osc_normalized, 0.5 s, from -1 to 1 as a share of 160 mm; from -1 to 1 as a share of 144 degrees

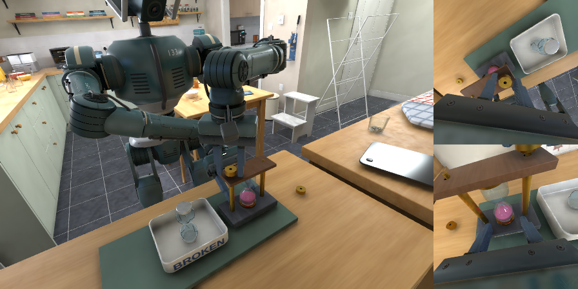R 501 91 47, 84 7 -55, 8 -100 0, 61. L 538 45 161, 0 0 -100, -63 -78 0, 36. Base. Camera 875 -125 437, -80 34 -49, 42 90 -7

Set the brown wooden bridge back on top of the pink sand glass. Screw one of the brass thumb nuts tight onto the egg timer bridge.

[0.000, 0.000, 0.000, 0.000, 0.000, 0.000, -0.10, -0.009, 0.012, -0.007, 0.002, 0.000, 0.357, 0.35, 0.000, 0.000, 0.000]
